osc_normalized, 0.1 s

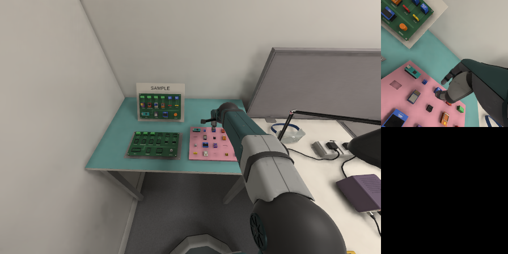R 121 701 68, -3 1 -100, 15 99 0, 11, tips 15 29 124, 15 65 126, 6 44 74. Base. Head 83 49. Camera -50 250 605, 7 65 -76, 99 -11 0

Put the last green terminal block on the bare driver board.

[0.141, -0.008, 0.001, -0.003, -0.031, 0.009, 0.78, 0.000, 0.000, 0.000, 0.000, 0.000, 0.000, 0.000, 0.000, 0.000, 0.000, 0.000, 0.000, 0.000, 0.000]
